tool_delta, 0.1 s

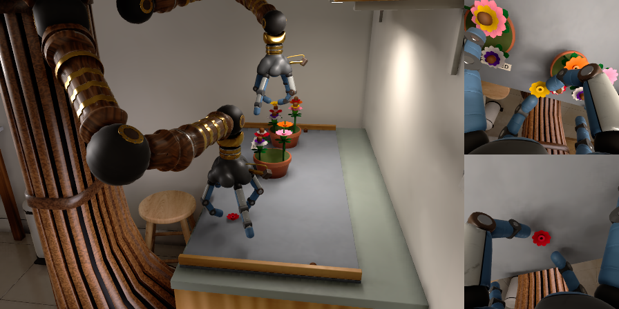R -20 635 1014, 0 100 0, -95 0 -32, 56, tips 0 -38 169, 146 0 158, 0 38 169, -146 0 158. L 140 438 1423, 1 100 -4, 82 -3 -57, 28, tips 0 23 163, 122 0 174, 0 -24 163, -122 0 174. Base. Camera 1511, -1 41 91, 100 3 0

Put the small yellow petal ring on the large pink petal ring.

R500500501500500500501t500499500i499500500m500500500r500500500 L458532501501501500485t500497499i500500500m500505497r500500500 B500500500
